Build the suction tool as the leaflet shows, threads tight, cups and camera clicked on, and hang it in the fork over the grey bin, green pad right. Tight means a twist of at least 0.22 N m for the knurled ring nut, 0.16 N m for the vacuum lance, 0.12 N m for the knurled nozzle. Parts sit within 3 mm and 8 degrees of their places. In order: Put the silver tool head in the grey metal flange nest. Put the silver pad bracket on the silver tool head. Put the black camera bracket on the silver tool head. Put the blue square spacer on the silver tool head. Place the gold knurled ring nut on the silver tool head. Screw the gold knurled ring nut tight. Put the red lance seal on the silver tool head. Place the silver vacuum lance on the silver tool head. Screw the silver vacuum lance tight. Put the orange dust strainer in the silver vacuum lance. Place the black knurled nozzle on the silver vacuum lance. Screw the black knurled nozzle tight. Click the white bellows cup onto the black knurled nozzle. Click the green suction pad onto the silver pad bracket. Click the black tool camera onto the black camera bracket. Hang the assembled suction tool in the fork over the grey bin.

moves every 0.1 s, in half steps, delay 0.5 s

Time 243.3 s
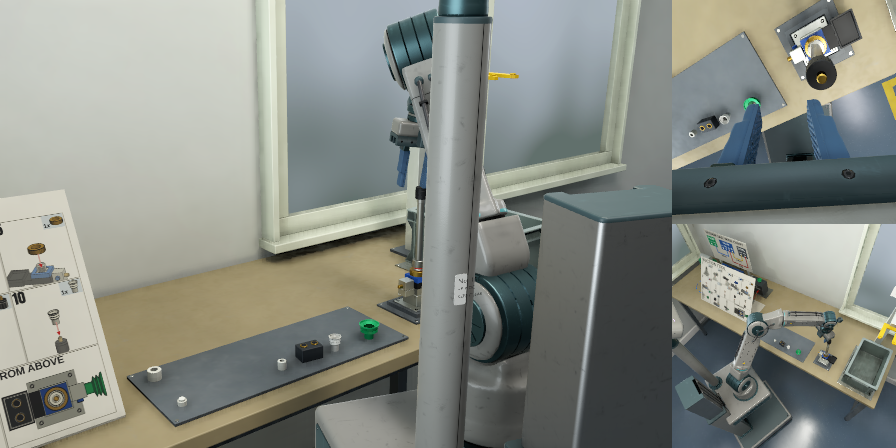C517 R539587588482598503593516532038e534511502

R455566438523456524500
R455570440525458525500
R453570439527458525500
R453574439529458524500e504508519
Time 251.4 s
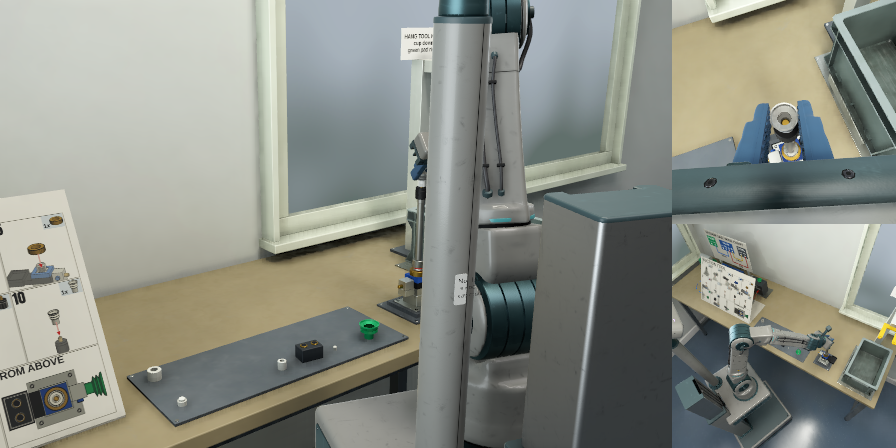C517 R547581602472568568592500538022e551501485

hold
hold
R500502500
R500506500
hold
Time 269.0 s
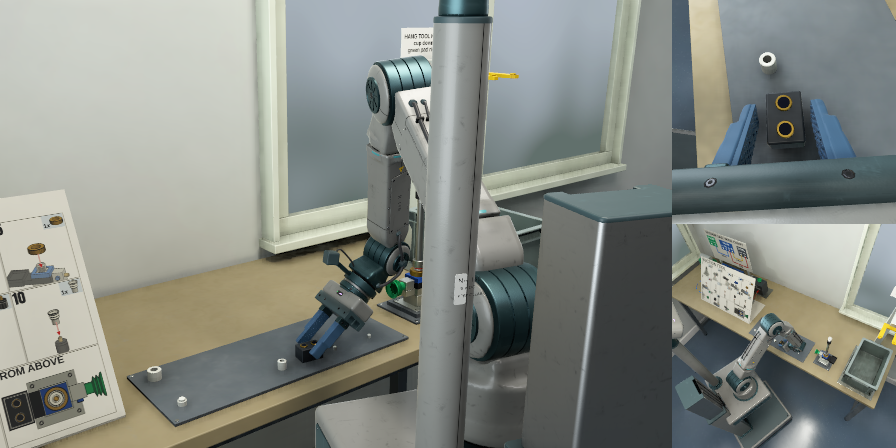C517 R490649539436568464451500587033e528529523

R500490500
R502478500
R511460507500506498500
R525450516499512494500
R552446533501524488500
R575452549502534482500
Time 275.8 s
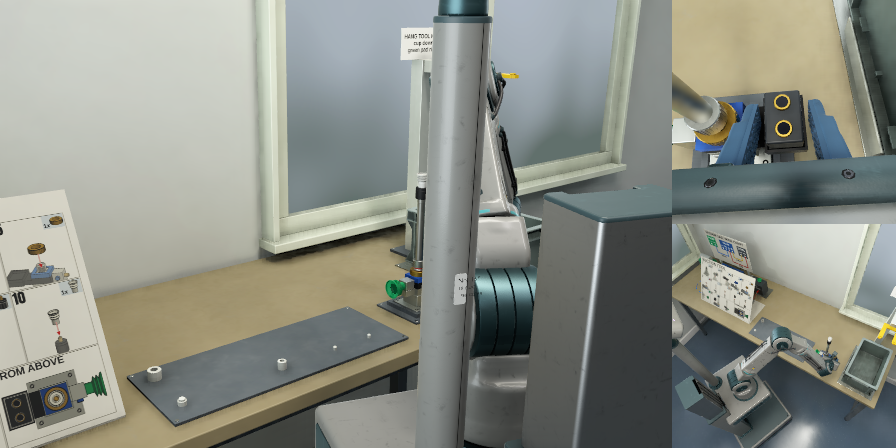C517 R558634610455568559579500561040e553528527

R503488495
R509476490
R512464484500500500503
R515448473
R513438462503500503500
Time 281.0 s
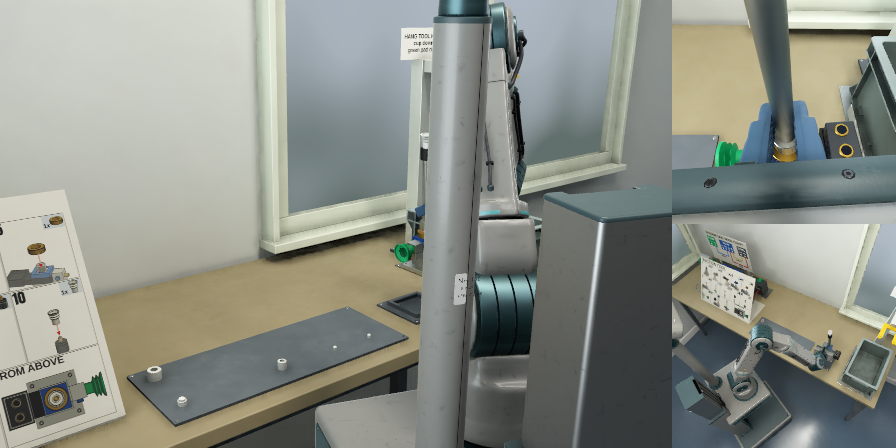C517 R550595603445545570573484567015e556508502

R545458503544486472500
R543462502544486472500e511508515
R543466502546488472500
R542470504546490472500
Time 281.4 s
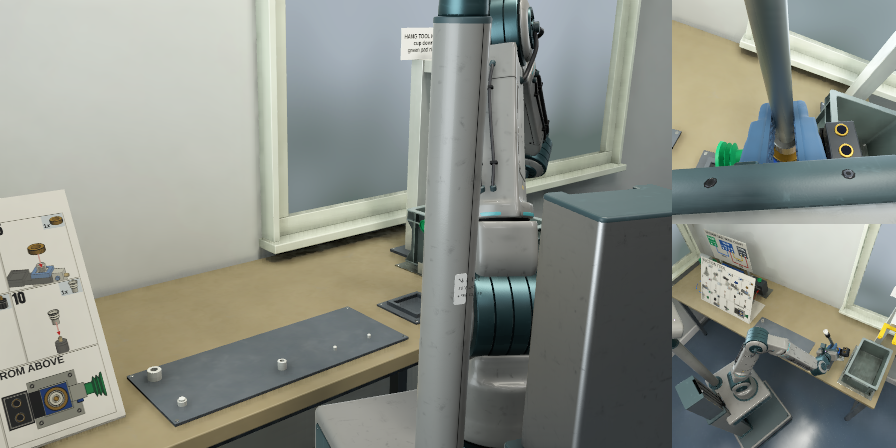C517 R559581603442535574558454567015e559507499

R544472505546492470500
R543472502544492470500
R542474504544494470500
R540476504546496470500
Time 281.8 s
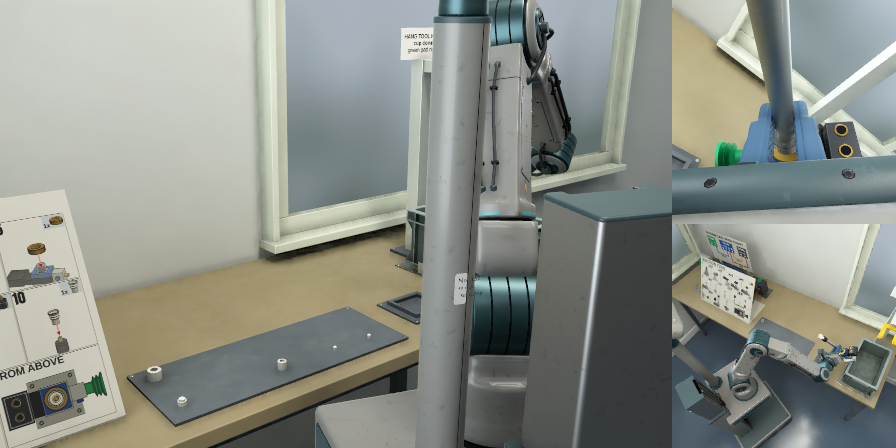C517 R568573604440523576540426554015e562508502

R542478506548496471500
R540480506546498470500
R539482507546500470500
R540482506546502470500
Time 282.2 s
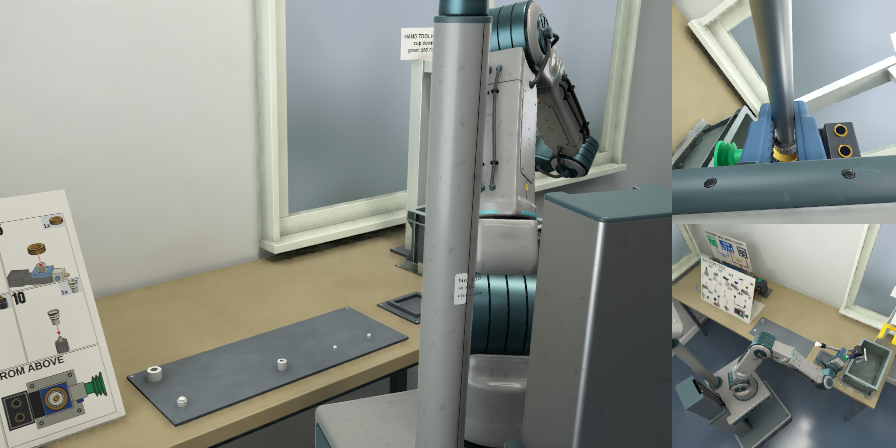C517 R577568605439512578521407530015e565511505

R539484507546502470500
R539486509547504468500
R537486509549506469500
R536486511548508471500
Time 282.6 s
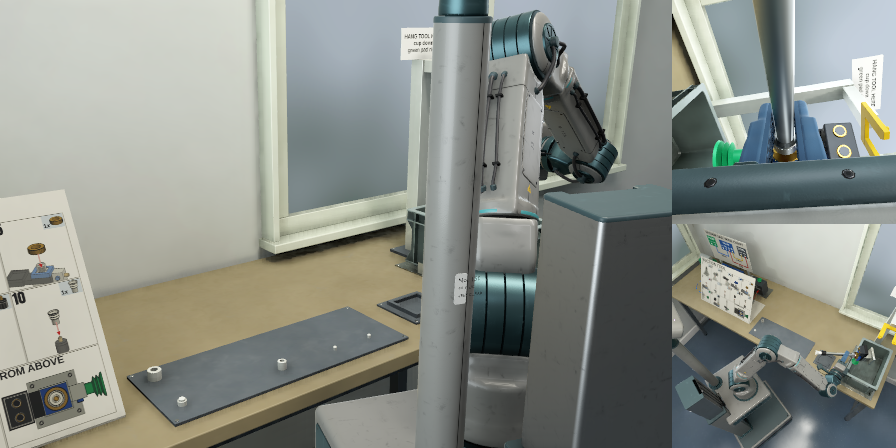C517 R585564606438500579500400500016e570515510

R536488511546508470500
R534488512546510470500e515532530
R534490514546512472500
R531490516546514472500
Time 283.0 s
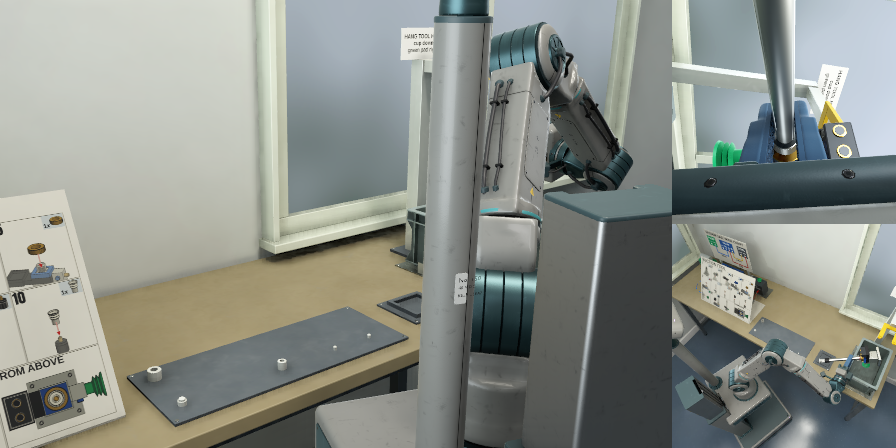C517 R593562608439489578480407471016e574519515

R531492518544514472500e528530519
R528492519543516474500e534526512
R525494523543518474500e539526509
R524494528543520474500e535530510
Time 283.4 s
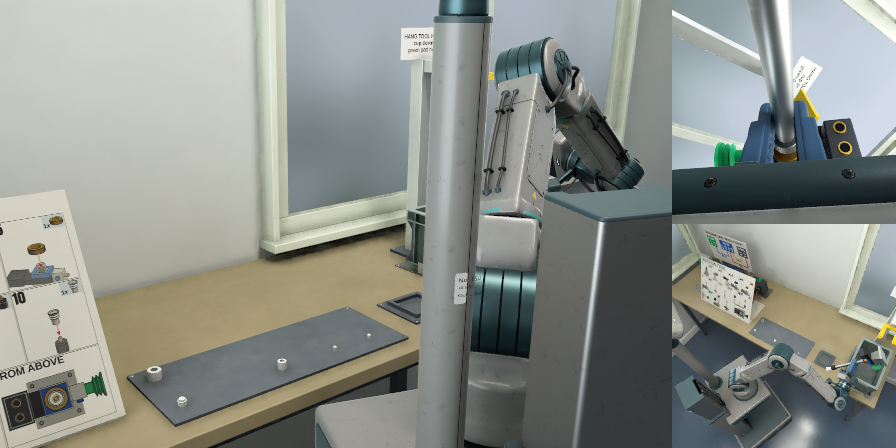C517 R600560610440477576460426446015e578526521

R519494533542520473500e527536517
R512496542541522475500e526538519
R500496551539522476500e521540522
R488496559531518483500
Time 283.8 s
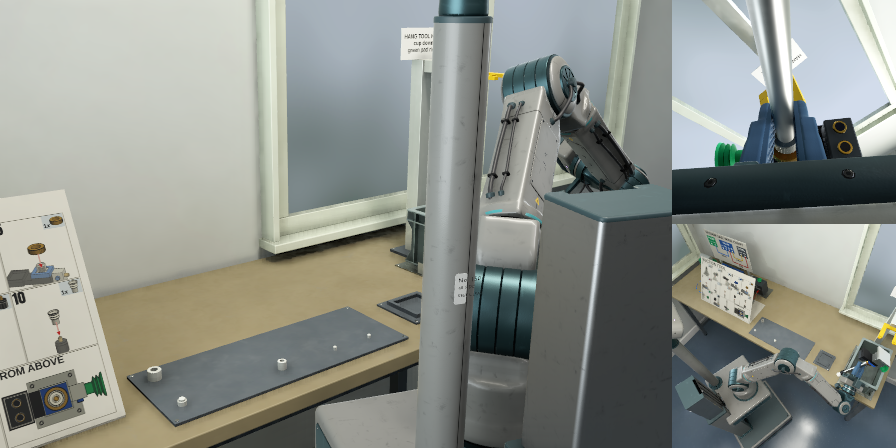C517 R606559614442465574442454433015e584532525

R475498560521512489500
R472498549512508495500
R480496530505504497500
R489494512
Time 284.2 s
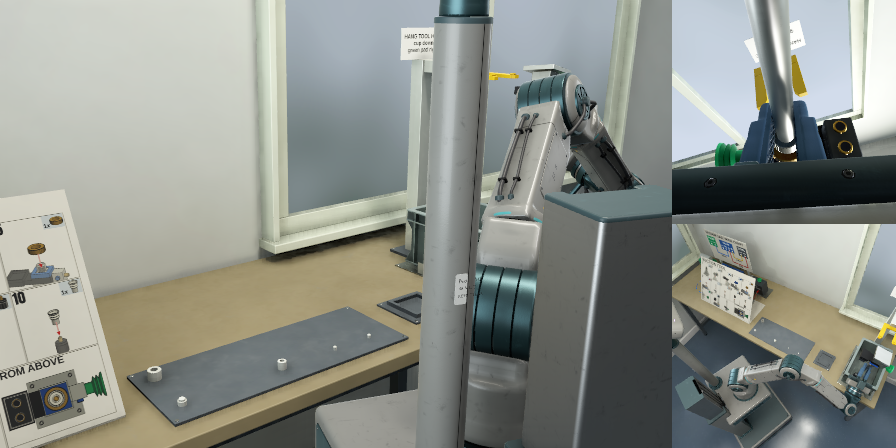C517 R609559622445455570427486433015e590539528

hold
hold
hold
hold
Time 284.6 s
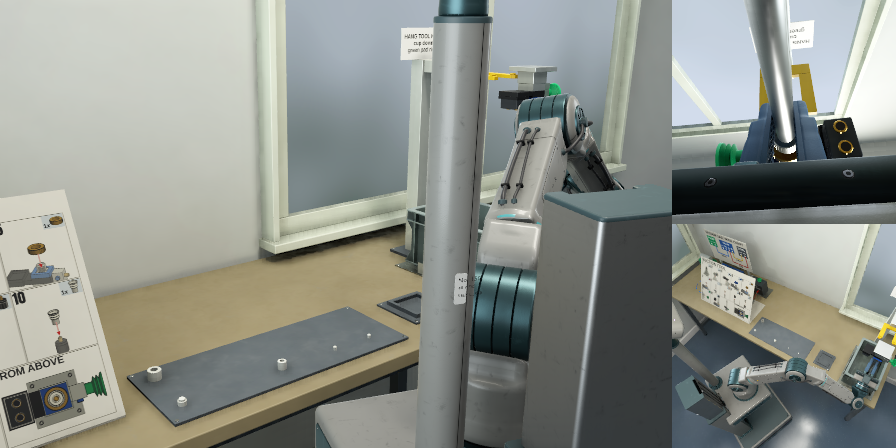C517 R605559633447450568421500439015e589545533

hold
R500496500500500502500
R500494498
hold
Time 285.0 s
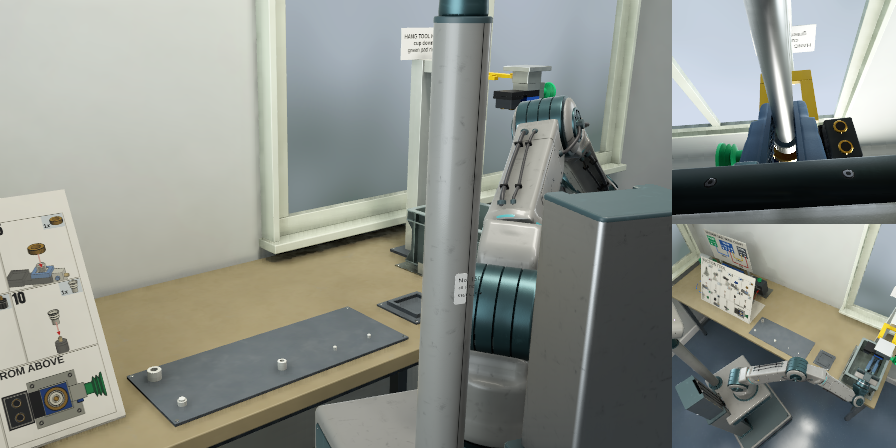C517 R605559634446450568421501438015e589545533

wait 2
R490500508502498500500
R481504518
R474506529502496500500
R474502531
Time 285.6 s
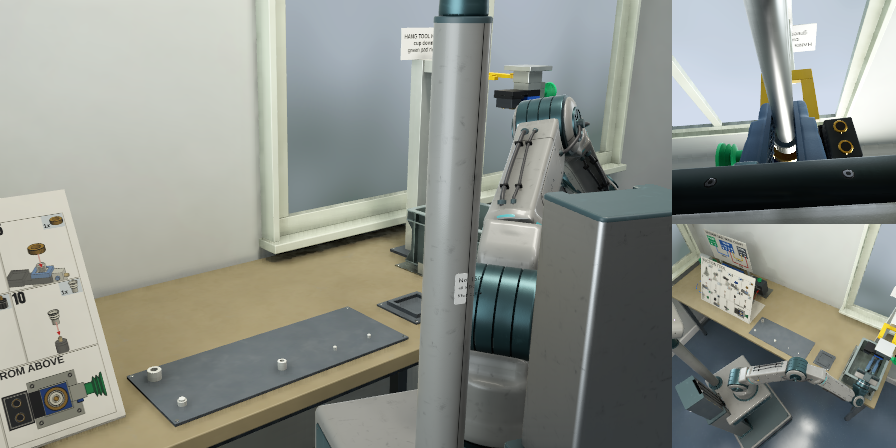C517 R605559633447450568421500439015e589545533

R477498525
R480498522
R484496517
R488496514
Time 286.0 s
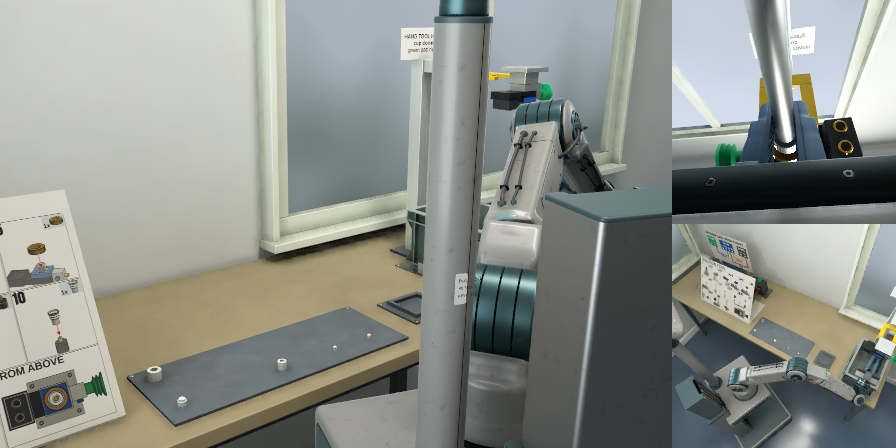C517 R602560637446450567422500437015e588548534

R492496508
hold
hold
R500494498
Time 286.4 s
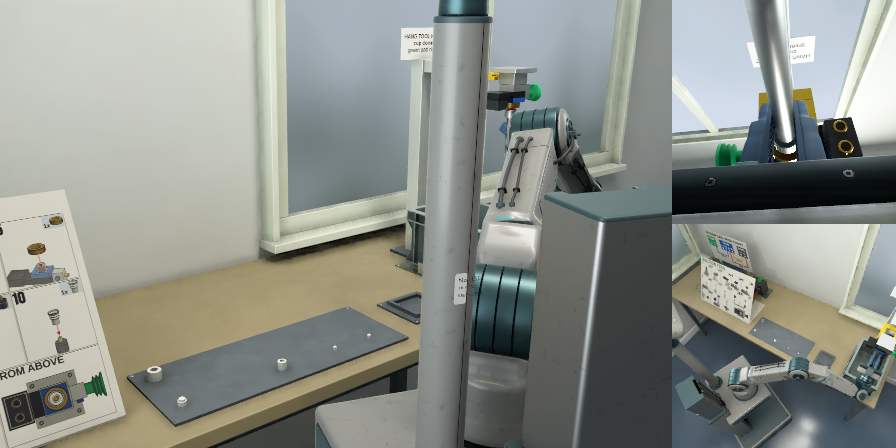C517 R598560642445450567422500437015e587551537

hold
hold
hold
R492496508
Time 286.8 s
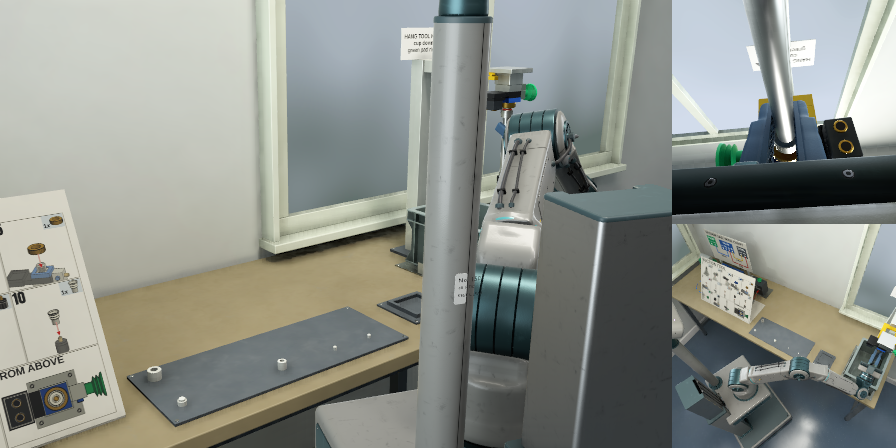C517 R597560643445450567422500437015e587551537

R483496520
R471496534
R467496541
R464496545
R465496543
R476498529
R488502514
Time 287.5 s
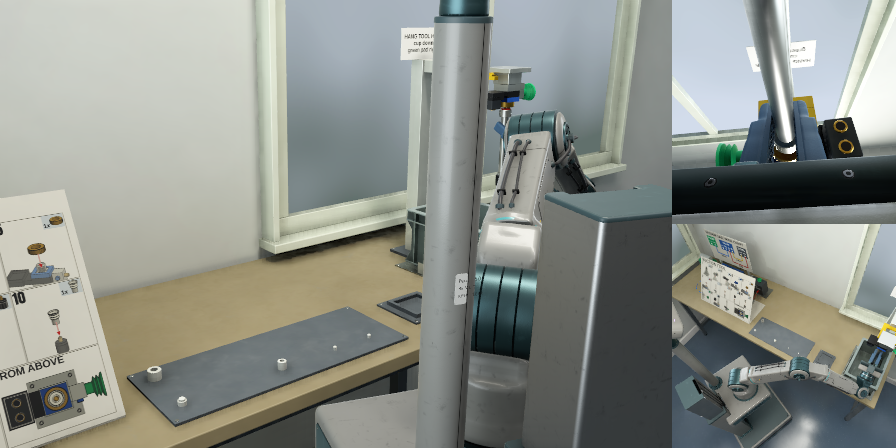C517 R595560645445450567423501437015e586553538

R497508503
R498510501
R498508501
hold
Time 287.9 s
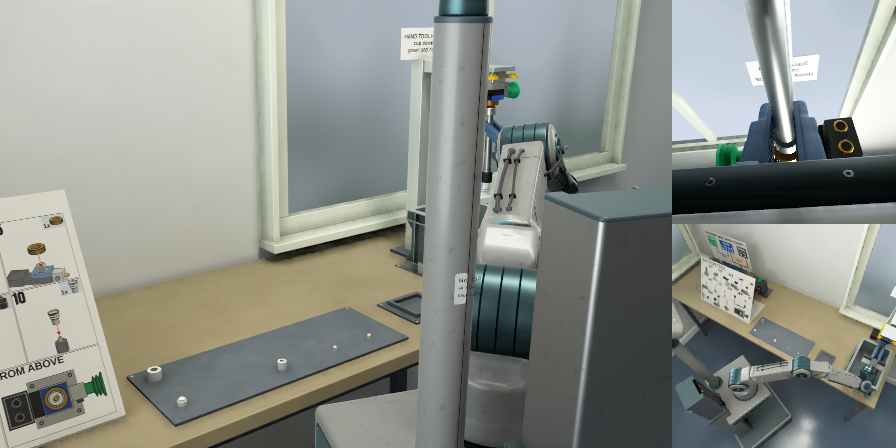C517 R588560654445450567423501437015e584559542

hold
R500504500500500498535
hold
hold
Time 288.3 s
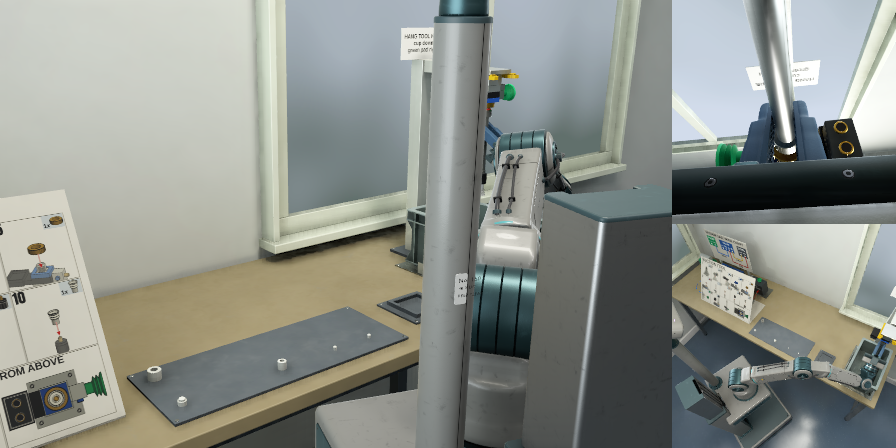C517 R588562655445449566423501437015e584561542

hold
hold
R506502493
R514502483
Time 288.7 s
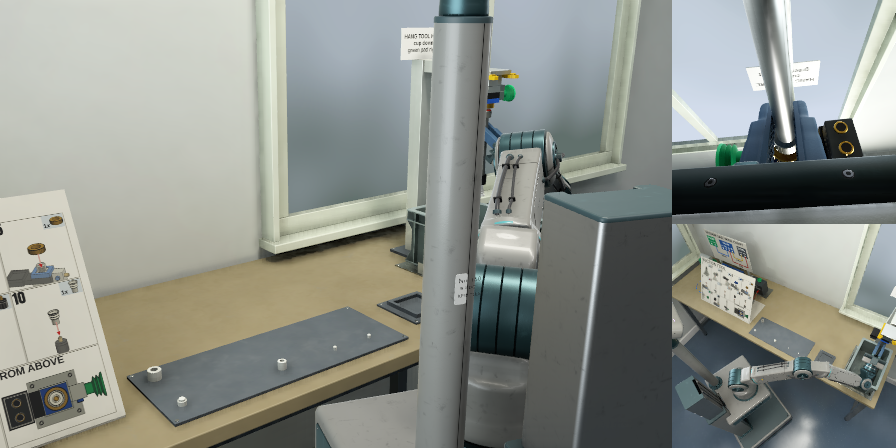C517 R588562655445449566423501437032e584561542

R527502465e503476488
R540502452
R550504438
R556504431
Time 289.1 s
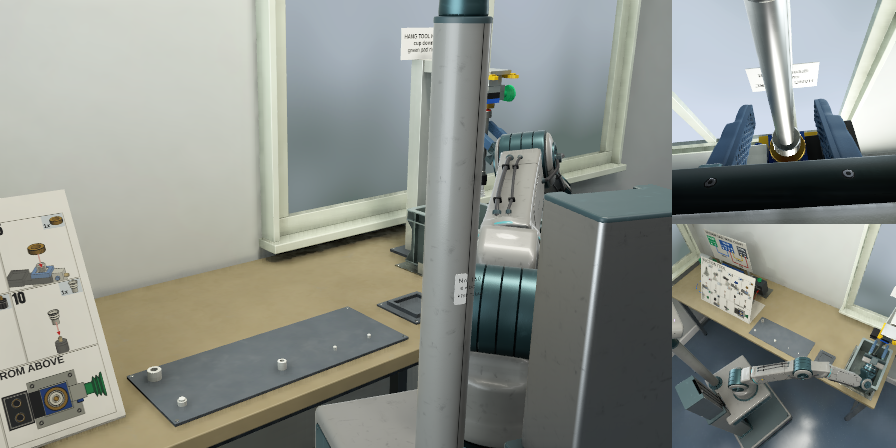C517 R588563655445449566423501437050e584561542

R553506433
R545506443
R533504459
R521502472
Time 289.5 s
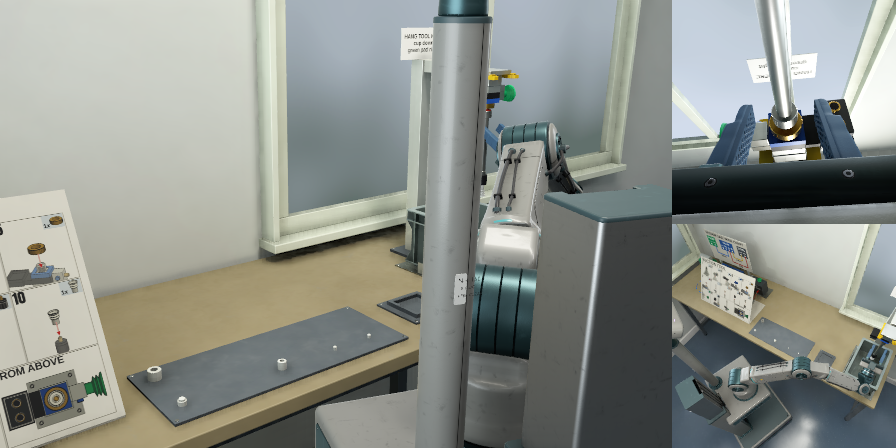C517 R595563646445449567422501437050e586555539

R509500488
hold
hold
hold
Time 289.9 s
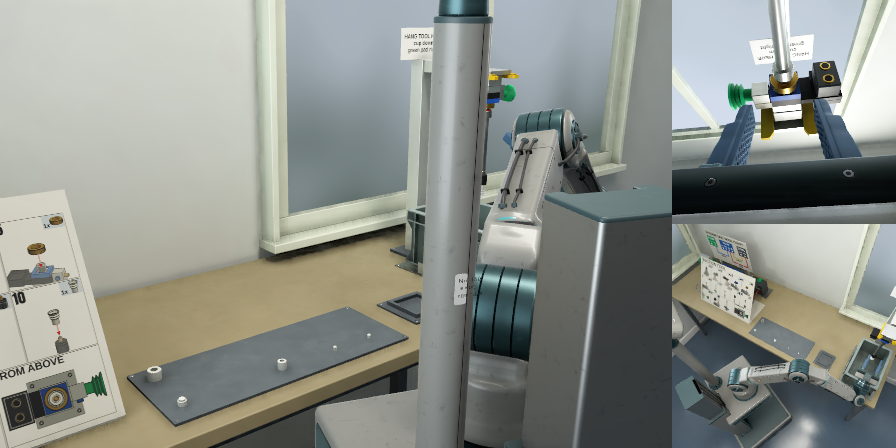C517 R604565635445449567422501437050e590551536

hold
hold
hold
R500502500
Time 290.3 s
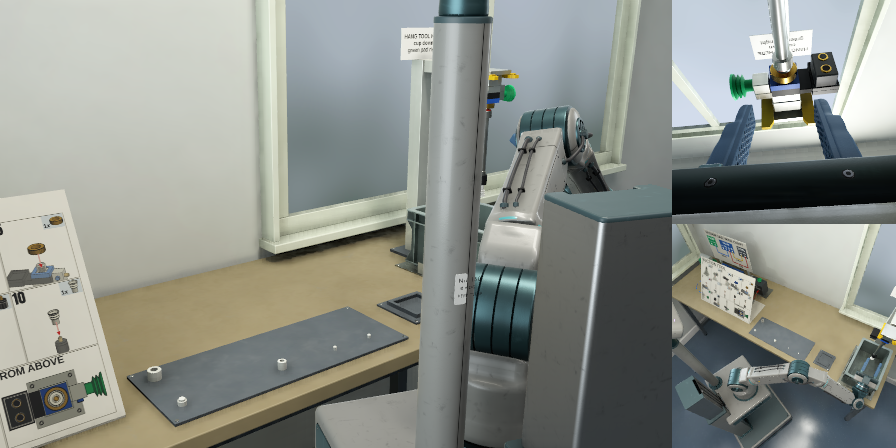C517 R606565633445449566423501437050e591550534

hold
hold
hold
hold
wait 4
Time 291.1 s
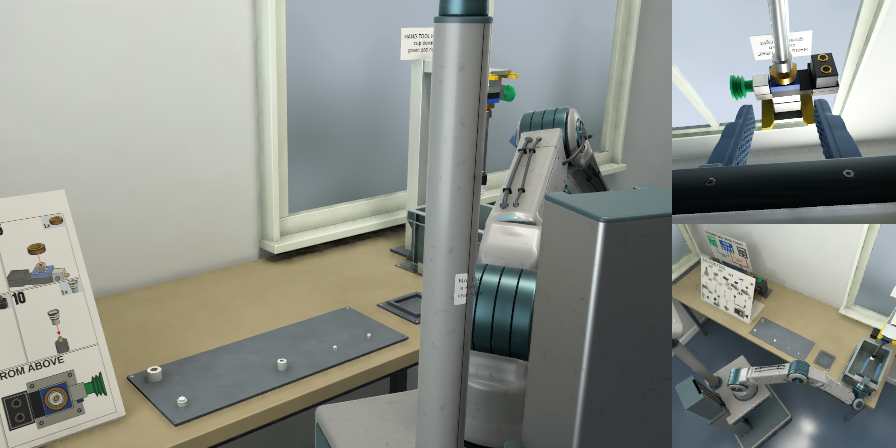C517 R606565633445449566423501437050e591550534

hold
hold
hold
hold
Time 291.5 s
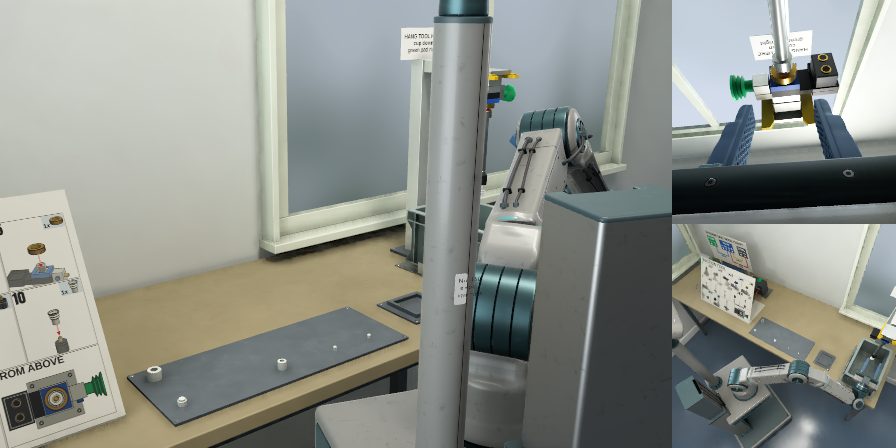C517 R606565633445449566423501437050e591550534

hold
hold
hold
hold
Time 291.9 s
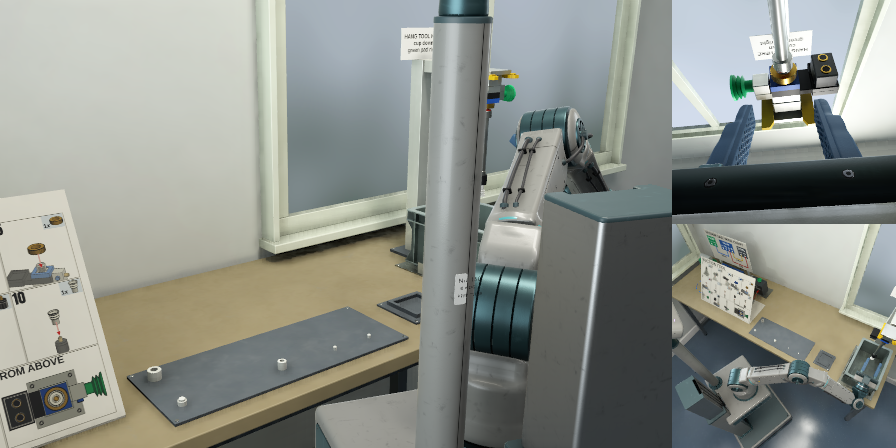C517 R606565633445449566423501437050e591550534

done
